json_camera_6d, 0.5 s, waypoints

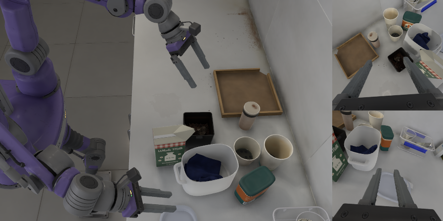R 7 243 762, 80 24 55, 26 68 -68, 31. L 102 -112 880, 52 70 49, -51 71 -49, 80. Camera 917, -1 -57 -82
{"right": {"position": [0.007, 0.243, 0.762], "rotation": [0.540, -0.690, -0.482, 0.260, 0.681, -0.684], "gripper": 0.031}, "left": {"position": [0.102, -0.112, 0.880], "rotation": [0.691, -0.003, -0.723, -0.506, 0.712, -0.487], "gripper": 0.080}}

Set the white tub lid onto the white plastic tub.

{"right": {"position": [0.021, 0.264, 0.841], "rotation": [0.784, -0.534, -0.316, 0.114, 0.625, -0.772], "gripper": 0.031}, "left": {"position": [0.078, -0.219, 0.965], "rotation": [0.730, -0.112, -0.675, -0.367, 0.768, -0.525], "gripper": 0.080}}
